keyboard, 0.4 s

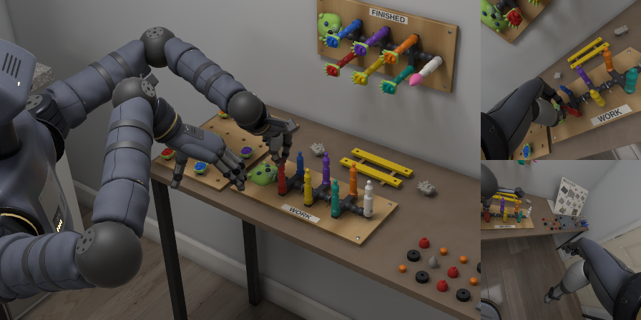R -120 880 1166, 0 100 0, 100 0 5, 96, tips 15 -12 123, 21 106 124, 4 106 125, -13 107 122, -28 104 102. L 20 1092 1508, 0 100 -1, -56 -1 -83, 0, tips 14 -38 124, 17 -55 125, 6 -44 66, -9 -40 59, -21 -41 53. Base. Camera 1205, -4 58 81, 100 7 0

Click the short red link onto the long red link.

L> d1 r19 s2 l1 thumb -1 4 2 index -1 -4 1 middle 0 0 -1 ring 0 0 1
